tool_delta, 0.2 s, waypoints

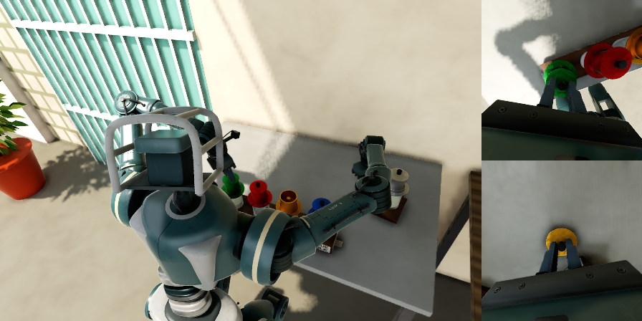R 379 937 816, 1 100 0, 95 -1 31, 17. L -136 762 762, 16 98 9, 49 0 -87, 24. Base. Camera 964, -9 67 74, 99 13 0

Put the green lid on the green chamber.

R500499500502500501492 L500500500501499500499 B500500500
